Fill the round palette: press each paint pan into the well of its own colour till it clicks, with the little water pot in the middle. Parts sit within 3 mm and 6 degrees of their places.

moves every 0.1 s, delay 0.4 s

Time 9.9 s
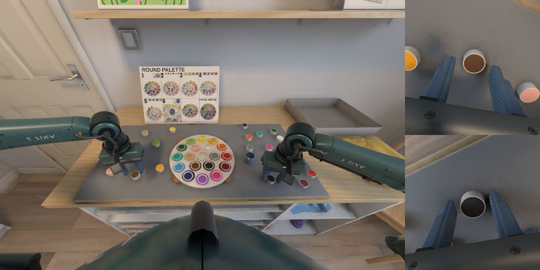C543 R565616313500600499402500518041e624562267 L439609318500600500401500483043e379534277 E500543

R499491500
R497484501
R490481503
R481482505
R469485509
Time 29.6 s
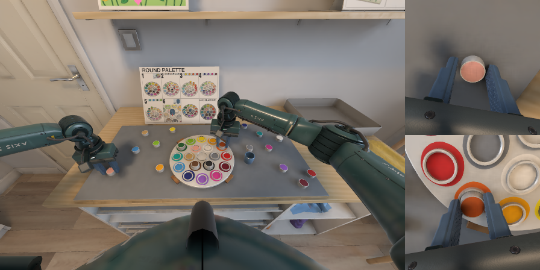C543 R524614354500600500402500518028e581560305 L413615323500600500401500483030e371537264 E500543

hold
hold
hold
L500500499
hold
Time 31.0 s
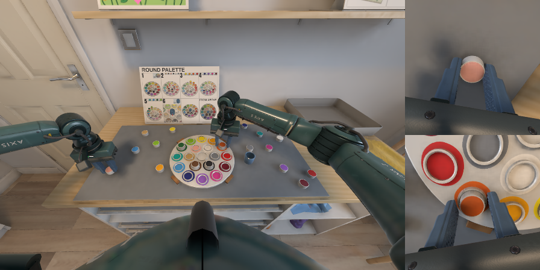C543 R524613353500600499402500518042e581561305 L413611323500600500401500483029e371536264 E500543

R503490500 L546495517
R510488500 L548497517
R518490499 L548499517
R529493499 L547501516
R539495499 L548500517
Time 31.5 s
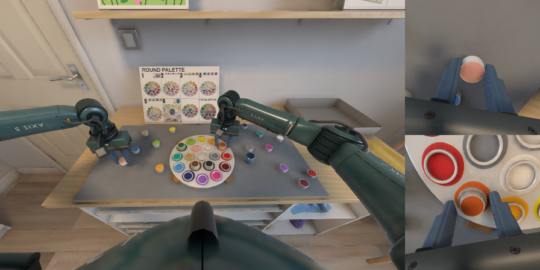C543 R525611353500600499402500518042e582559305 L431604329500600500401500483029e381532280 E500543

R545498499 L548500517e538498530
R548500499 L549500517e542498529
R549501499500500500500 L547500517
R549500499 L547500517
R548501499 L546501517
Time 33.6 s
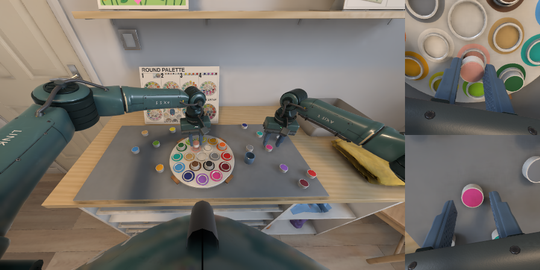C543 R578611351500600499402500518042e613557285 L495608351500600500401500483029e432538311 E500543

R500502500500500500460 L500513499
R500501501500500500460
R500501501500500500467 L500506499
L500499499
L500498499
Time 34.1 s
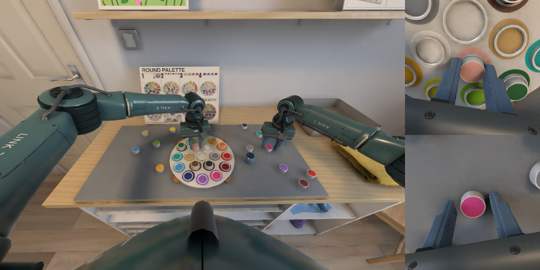C543 R578616351500600499402500518038e612558286 L494612351501600500401501483029e433540312 E500543

hold
hold
hold
hold
R500491500 L500497499500500501514
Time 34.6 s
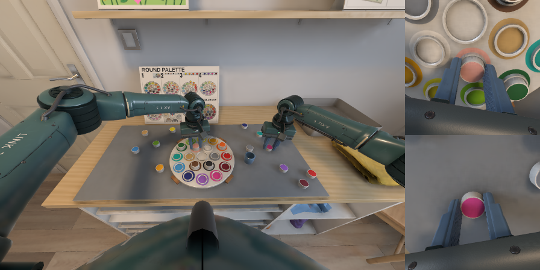C543 R578616351500600499402500518028e613558285 L494612351501600500401501483029e432539311 E500543

R498481499
R492476495
R485479491 L500500500
R476483486
R468485482 L500500500
R462489479 L499495500
R458493477 L498489502
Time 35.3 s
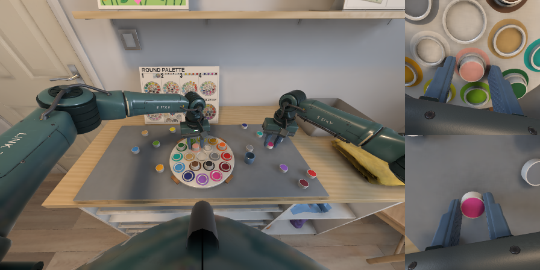C543 R575608350500600500402500518028e613555285 L494611351500600500401500483043e433539311 E500543

R458498476 L493488508501500500500
R459500476 L487490514
R458500476 L478493523502500500500
R458500476 L471496530503500500500
R458500476 L466498535503500501500
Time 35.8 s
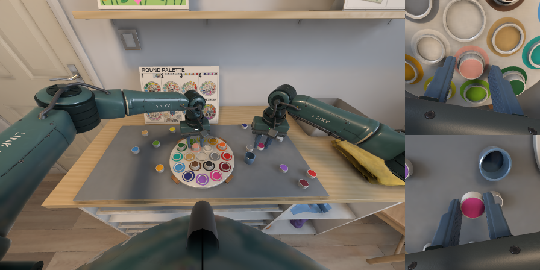C543 R556602340500600500402500518028e610556289 L494609351500600500401500483043e432537311 E500543

R458500476 L465500537502500501500
R460502477 L465502536502500501500
R462505478 L466504535503500500500
R467509481 L472504530504500500500
R473511485 L477505525503500501500
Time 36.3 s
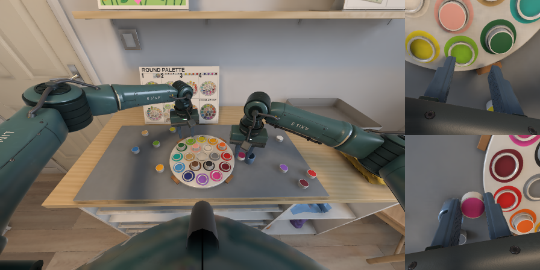C543 R534602327500600500402500518028e599559296 L480606366499600504401500483043e429538311 E500543

R482509490 L485505517502500501500
R489506494 L491504510502500501500
R495503497 L496502504
hold
hold
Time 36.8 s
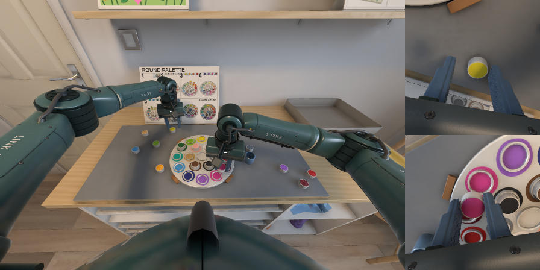C543 R517606317500600500402500518028e588563301 L465608382499600508401500483043e432542311 E500543

L500500500
R500501500 L500501500
R500506499 L500506500
R500512499 L500512500
R500513500 L500514500
R500511500 L500511500
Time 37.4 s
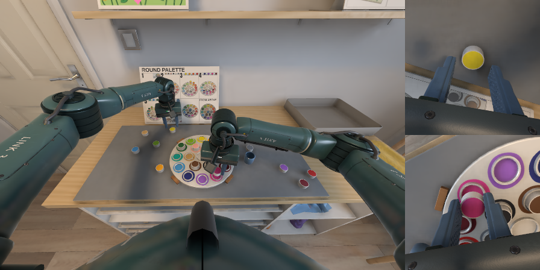C543 R514608316500600500402500518028e587564301 L463609384498599510401500483043e432542311 E500543

R500511500 L500507500
R500512500 L500504500500500500460
R500513500 L500502500500500500460
L500501501500500500463
R500505499 L500501501
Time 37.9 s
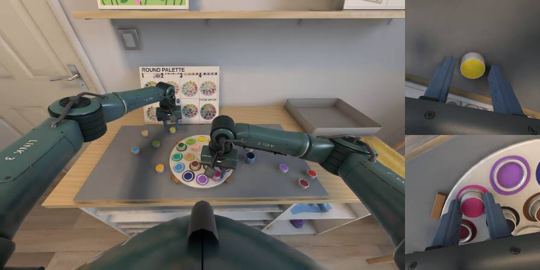C543 R514613316500600500402500518028e587566300 L463614384498599510401500483043e433545311 E500543

R500499499
R500497499
hold
hold
R500497499499500500514 L500493500
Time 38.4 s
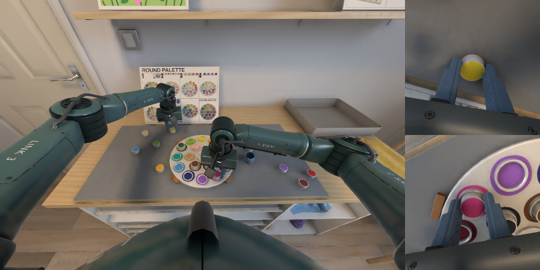C543 R515613316500600500402500518028e587566300 L463614383498599510401500483028e433545311 E500543

L501486499
R500498500 L505481498
L509483496
L515486494
R500499500 L519489491
R500495500 L523492490
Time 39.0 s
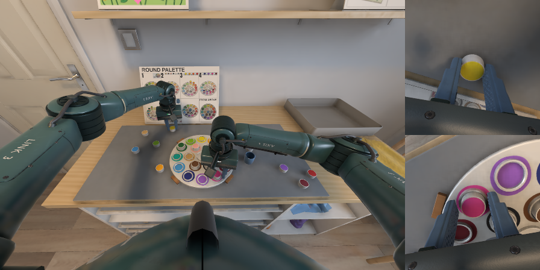C543 R515612316500600499402500518042e587566300 L464611383498599510401500483028e432543311 E500543

R502490500e499498501 L525495489e506492501
R510489502 L526498488
R520491503 L526499488
R531493504 L526500488
R541496505 L526500489
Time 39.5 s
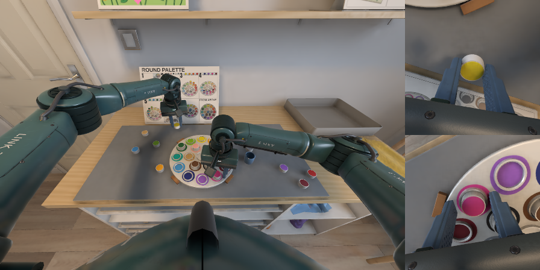C543 R515611316500600499402500518042e587565300 L473604379498599510401500483028e433538311 E500543

R548498506 L526500488
R551500507 L525500488
R551500507 L524501489
R553500507 L523502490
R552500507 L521504491
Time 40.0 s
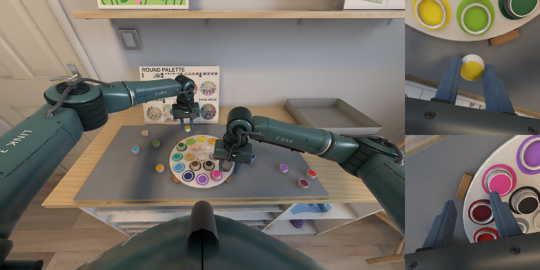C543 R530607318500600499402500518042e602561293 L487604373498599510401500483028e439537312 E500543

R552501508 L517505492
R551502507 L511505495
R548503507 L506504497
R541504506
R533506505
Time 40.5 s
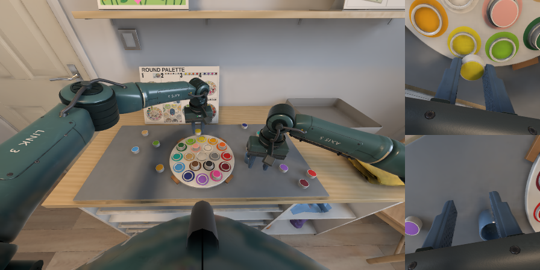C543 R558607321500600499402500518042e620556277 L499605367498599510401500483028e445538312 E500543

R523506503
R514504502
R507502501
hold
hold
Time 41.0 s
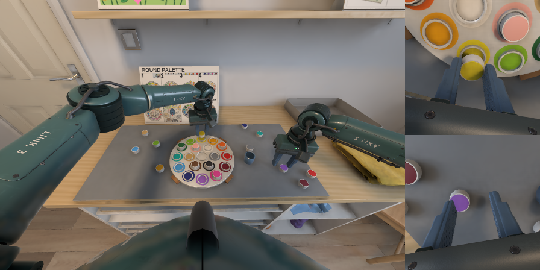C543 R580609324500600499402500518042e627553266 L501606366498600510401500483028e446538312 E500543

hold
R500506500 L500505500
R500512500 L500511500
R500514500 L500512499
R499512500 L500511499
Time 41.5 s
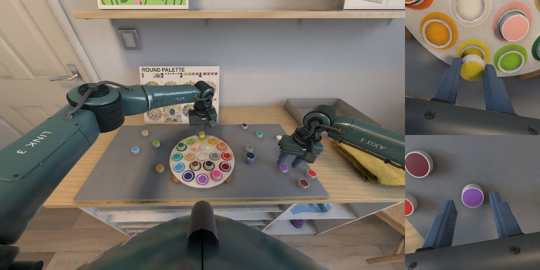C543 R582610324500600499402500518042e627553265 L501606366498600510401500483028e446538312 E500543

R500507500 L500512499
R500504501501500500460 L500513500
R500502501500500500460 L500513500
R500501501500500500464
R500501501 L500505499
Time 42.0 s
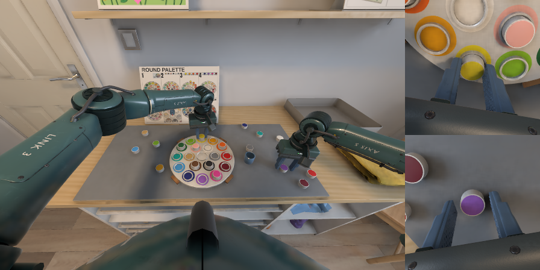C543 R582615324500600499402500518042e627554265 L501611366498599510401500483028e447541312 E500543

L500499499
L500497499
L500497499500500500500
hold
hold
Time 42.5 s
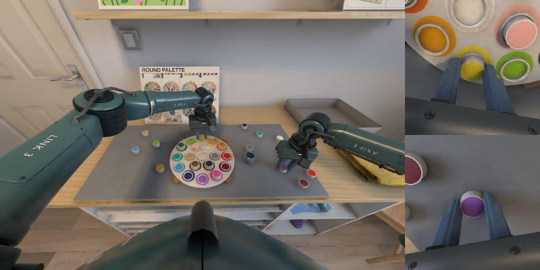C543 R582616324500600500402500518028e627554265 L501612366498599510401500483028e447541312 E500543

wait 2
R500493499 L500497499500500500514
R498485499
R491481498
R483483498
R472486496
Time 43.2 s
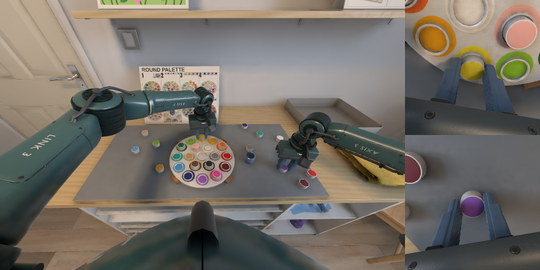C543 R582615324500600500402500518028e627554265 L501611366498599511401500483031e446541312 E500543

R463488494
R457491493 L500495500
R454495493 L498491500
R453498492e477507529 L491489499499500500500
R453499492e475506529 L482491497498500500500
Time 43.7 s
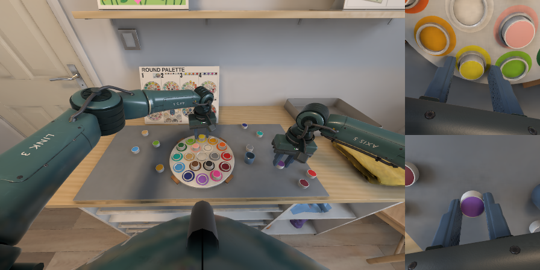C543 R571606323500600500402500518028e624554270 L501611366498599511401500483042e446541312 E500543

R453499492 L470493496498500500500
R453500493 L461496495498500499500
R453500492 L454499494497500499500
R452500492 L451500493
R453500492 L450500493497500500500e460493489
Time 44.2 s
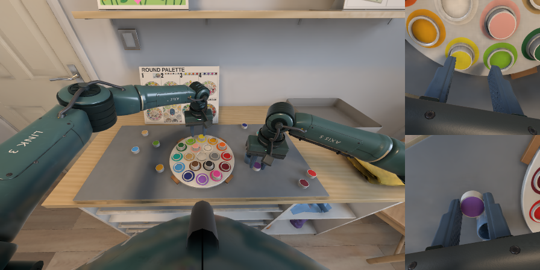C543 R546605319500600500402500518028e612558285 L494606365498600509401500483042e438537312 E500543

R453500493 L450500493497500500500
R454501493 L452501493497500500500
R457503493e462498517 L455503493497500500500
R463504494e468490515 L460505494
R470505495 L468507495498500500500
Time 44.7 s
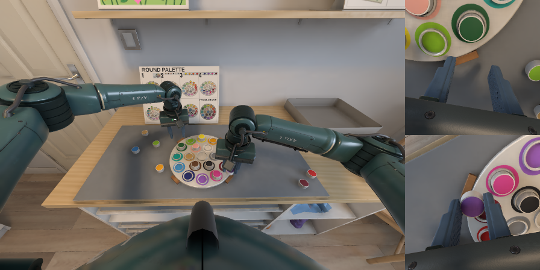C543 R521605315500600500402500518028e592562299 L468606362499600505401500483042e416534307 E500543

R479505496 L478506497498500500500
R487504498 L487504498498500500500
L494502499
hold
R500500500
